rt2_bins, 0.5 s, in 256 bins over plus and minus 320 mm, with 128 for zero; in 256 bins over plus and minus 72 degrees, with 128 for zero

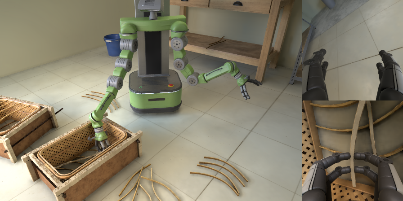R 659 -400 32, 35 14 -93, -70 -62 -36, 5, tips 19 -11 130, 18 10 130, -18 10 130, -18 -11 130. L 381 718 291, 38 66 -64, 47 -74 -48, 126, tips 18 74 147, 18 -74 147, -18 -74 147, -18 74 147. Camera 1859 -123 1130, -86 4 -51, 6 100 -3

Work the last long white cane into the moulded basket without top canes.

0 128 128 125 128 128 128 237 128 120 133 128 140 137 128 140 137 128 116 136 128 128 128 128 128 128 0 128 128 128 128 128 128 128 128 128 128 128 128
